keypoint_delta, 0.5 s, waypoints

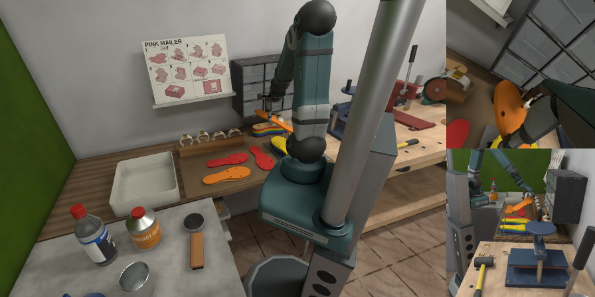R 207 468 1032, -4 100 4, 3 -4 100, 56, tips 15 -1 126, 15 94 126, 6 44 64. Base. Camera 1581, -3 54 84, 100 6 0

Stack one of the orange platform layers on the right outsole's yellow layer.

R703522487439493545507498492t500507501i499493502m500500500 B500500500
